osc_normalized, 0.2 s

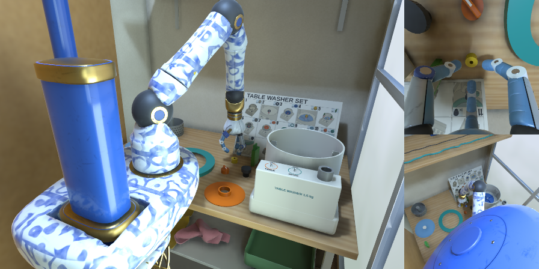R 473 -108 66, 9 -1 -100, 54 84 3, 42, tips 0 -29 146, 25 15 146, -25 14 147. Base. Camera -499 -418 569, 83 40 -39, 43 -90 0

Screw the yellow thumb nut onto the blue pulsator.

[0.023, -0.008, -0.122, 0.022, 0.090, 0.000, 0.41, 0.000, 0.000, 0.000, 0.000, 0.000, 0.000, 0.000, 0.000, 0.000, 0.000, 0.000, 0.000]
